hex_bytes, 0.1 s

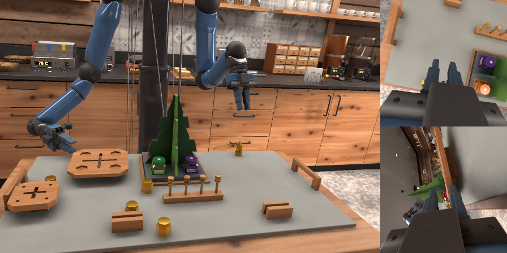R -416 477 1005, 84 8 -53, -7 100 4, 26. L 221 279 1034, 17 85 -50, -96 3 -28, 20. Base. Camera 541, 3 34 94, 100 -8 0

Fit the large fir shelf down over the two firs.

7FA7F787A80080080071F800800800800800800CA3800800800
